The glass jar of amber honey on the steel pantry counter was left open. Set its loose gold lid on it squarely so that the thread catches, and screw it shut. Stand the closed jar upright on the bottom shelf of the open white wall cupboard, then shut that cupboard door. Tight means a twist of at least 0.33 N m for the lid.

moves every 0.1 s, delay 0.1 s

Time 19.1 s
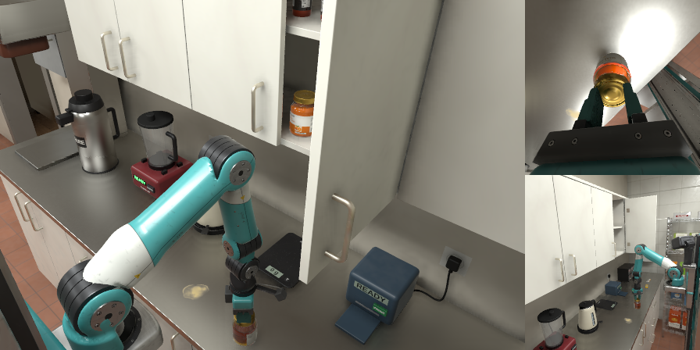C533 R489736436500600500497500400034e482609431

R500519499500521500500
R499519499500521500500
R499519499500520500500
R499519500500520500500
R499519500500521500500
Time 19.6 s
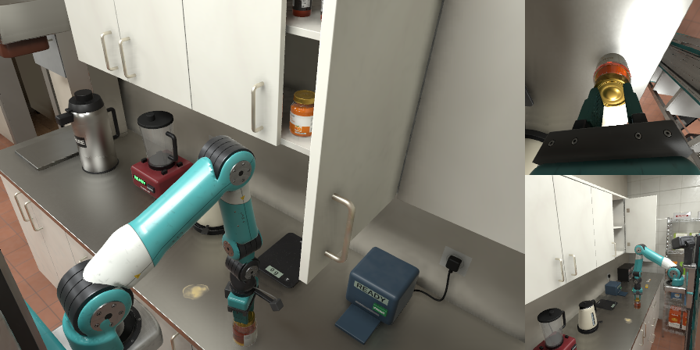C533 R489736436500600500463500407034e483609431

R500519500500520500500
R500518500500516500500
R501501501500500500500
hold
hold
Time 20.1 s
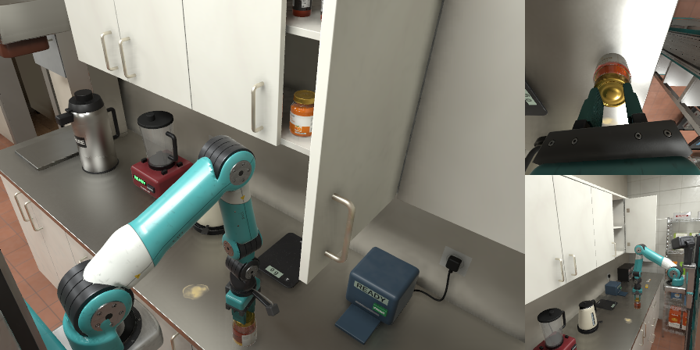C533 R489736436500600500450500413034e482609430

hold
hold
R500506500
R500510499
R499513499
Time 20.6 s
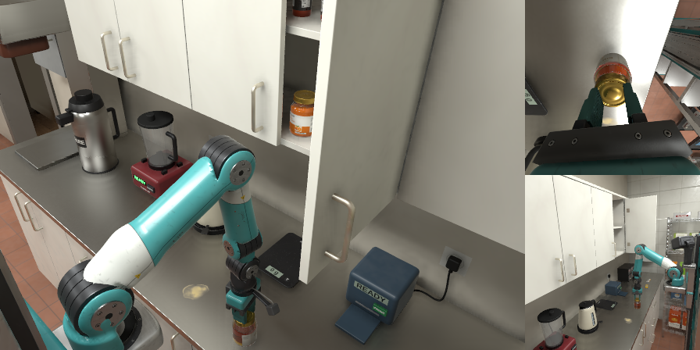C533 R489736436500600500450500413034e482609431

R499515499
R499516499
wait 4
R499516499500504500500
R499517499500509500500
R499517499500514500500
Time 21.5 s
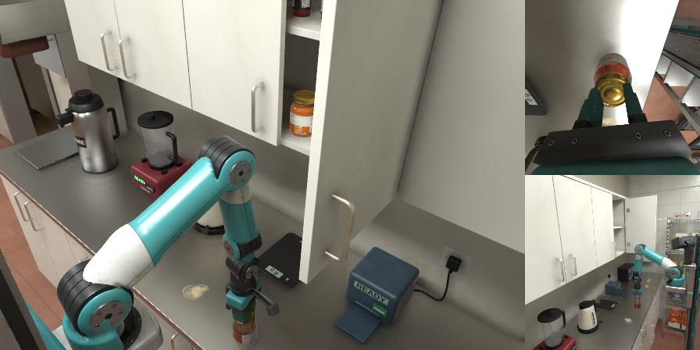C533 R489736436500600500449500414034e483609431

R499518500500518500500
R500518500500520500500
R500518500500520500500
R500518499500521500500
R499518499500520500500
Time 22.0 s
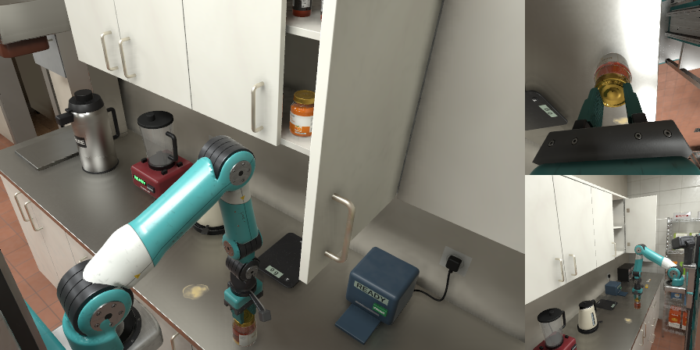C533 R489736436500600500426500433034e483609431

R499518499500517500500
R499518500500512500500
R499518500500507500500
hold
hold
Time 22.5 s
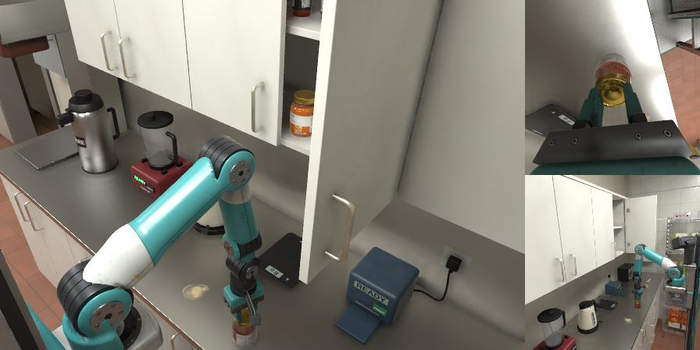C533 R489736436500600500412500452034e483609431

R500512500
R500506500
R500500500
R500494500500500500519
R499491499501491497500
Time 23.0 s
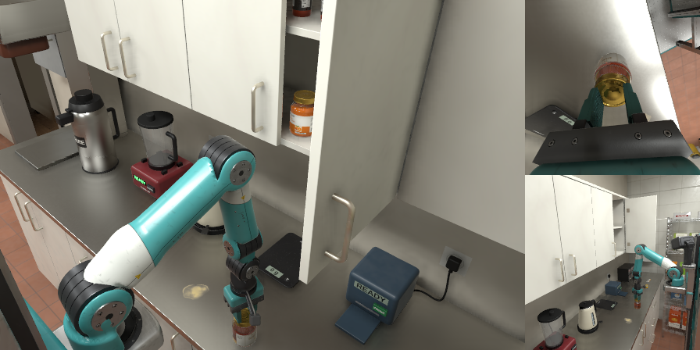C533 R489736436500600500412500453034e482609430

R498491499502480493536
R496493499501470490500
R495494498500463488514
R495496498499461485500
R495499498498461484507
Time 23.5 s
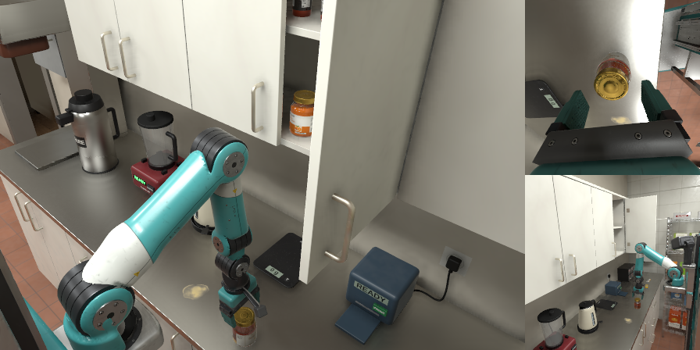C533 R488732435513599504439511421087e478604432

R495503499496463482500
R496505498495464479500
R497509498494467477500
R500514499493470475500
R506521504494476476500
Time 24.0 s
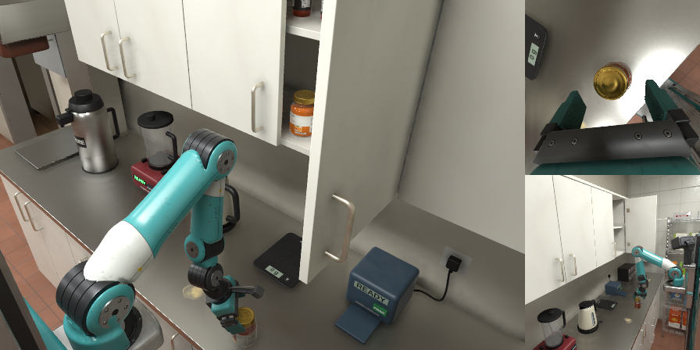C533 R486733434541590515508513401094e471613445

R512526507497484480500
R515524507500492486500
R512517505501498492500
R508511503501500496500
R505506502
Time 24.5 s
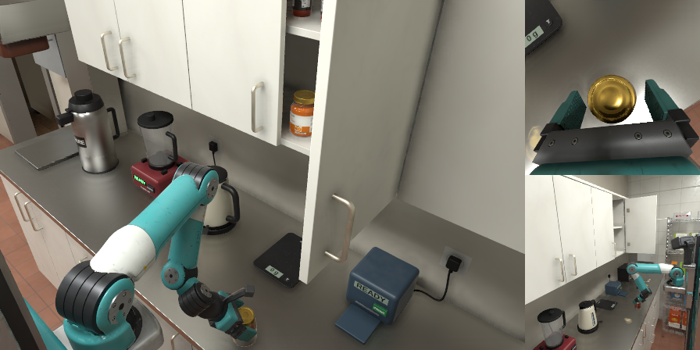C533 R490744436561575524537500407094e460645461

hold
hold
hold
R500500500500500500460
R500500500500500500460
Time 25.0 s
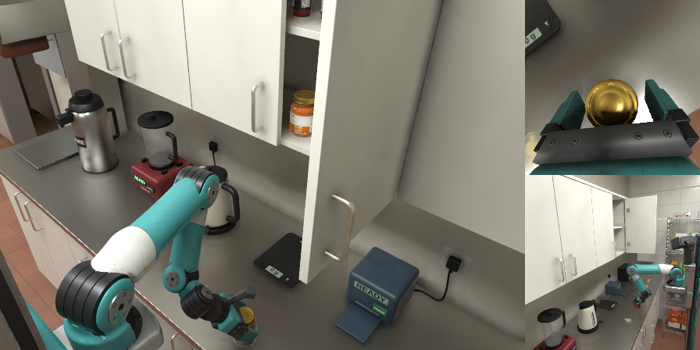C533 R492746437562574524536500407094e460647461

R500500500500500500460
R500500500500500500460
R500500500500500500490
R500500500500500500490
R500500500500500500490
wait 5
R502498501
R504493503
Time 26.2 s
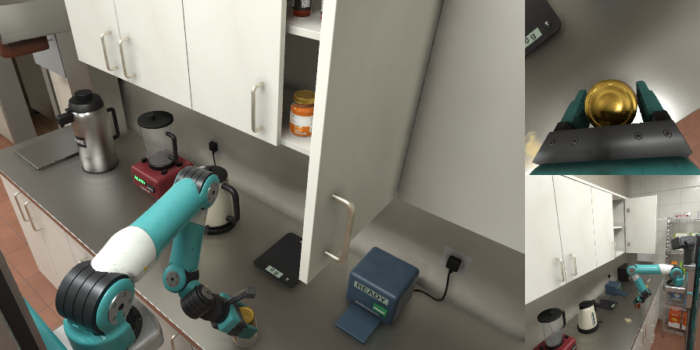C533 R492746437562574524536500407070e460647461

R509479507
R513465510
R517451512501499500500
R518441512501497500500
R517436510500496500500
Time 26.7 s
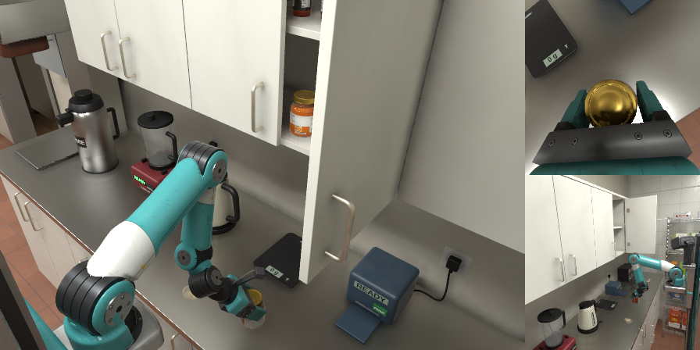C533 R498729442562574525537500407070e466625453

R515435508500495499500
R514434507500494499500
R514432506500494500500
R513433505501494500500
R512433505501494499500
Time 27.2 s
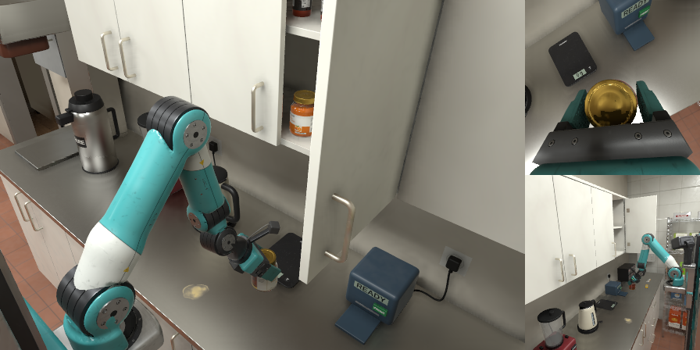C533 R506694446559575531546500411070e462584424

R512433505500494499500
R512432506500494500500
R512433506501495500500
R512434505501496499500
R512434505500497499500
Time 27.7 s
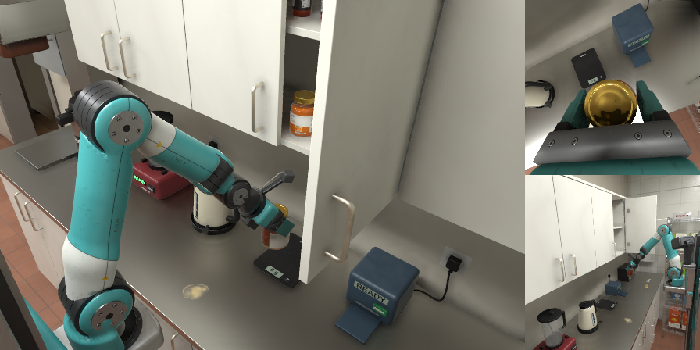C533 R512659448555575537555500417070e442567398

R511434506500497499500
R510433507
R510434506501499500500
R510439506501499500500
R509443506
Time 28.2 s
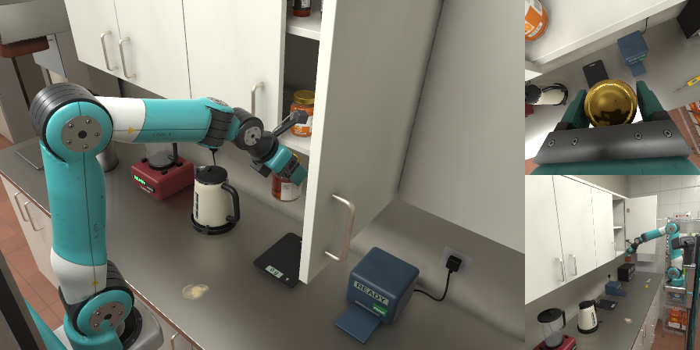C533 R518624451554575539559500419070e431564388

R507454505
R505466504
R503480502
R501490501
R501496501
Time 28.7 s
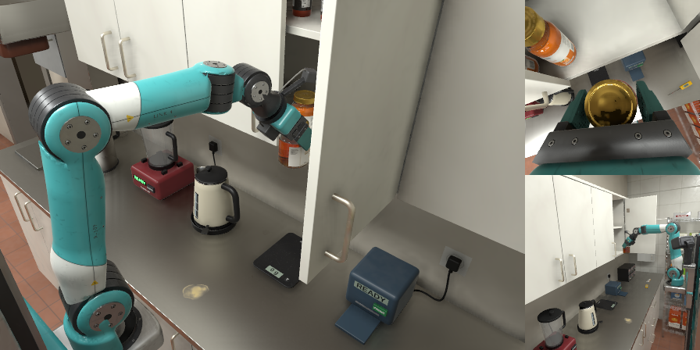C533 R520605453554574540559500419070e430564387

hold
hold
hold
hold
R502499502
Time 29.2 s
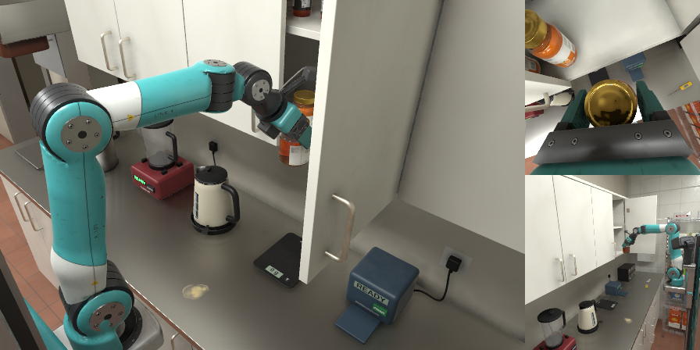C533 R521605454554574540559500419070e431564388

R506499505
R516500512
R526499518
R533500524
R534500525
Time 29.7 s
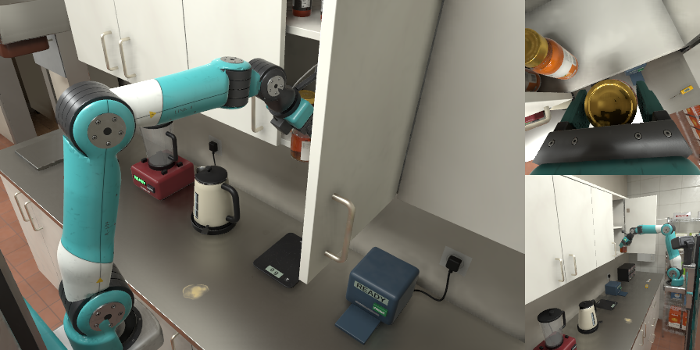C533 R529605460554574540559500419070e438566393

R535499527
R535500526
R533502524
R530506522
R522508517
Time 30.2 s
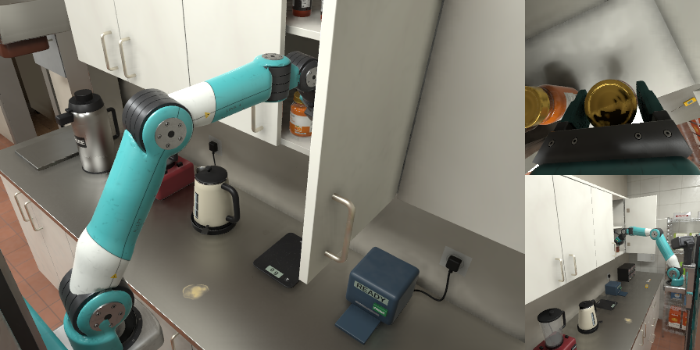C533 R548606474554574540559500419070e457574407

R515509511
R507506505
R503502502
hold
R499499500
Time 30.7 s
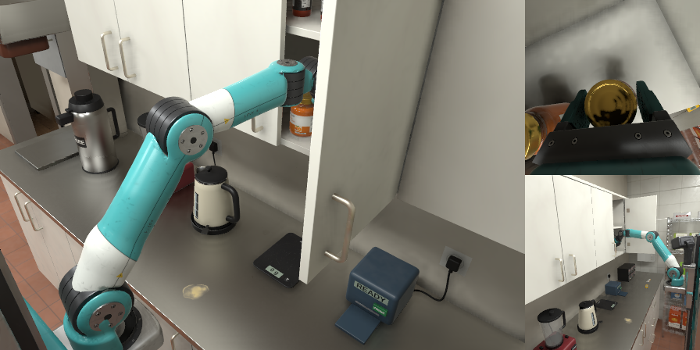C533 R554610478554574540559500419070e464580412

hold
hold
R500499499
R500501499
R500504499
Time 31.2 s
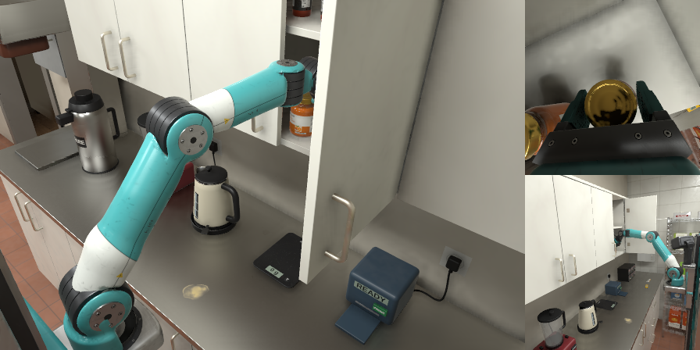C533 R554610478554574540559500419070e464580412

R499505500
R499505500499500500500
R500499500500500501500
R500499500500500501500
hold
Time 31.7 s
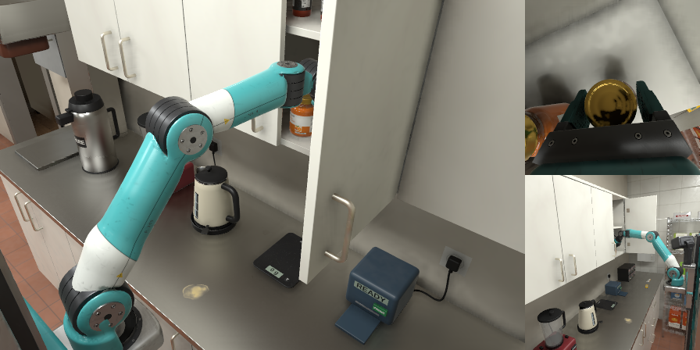C533 R554611478554574540559500419070e464580412

hold
hold
hold
R499500500500500500525
hold
hold
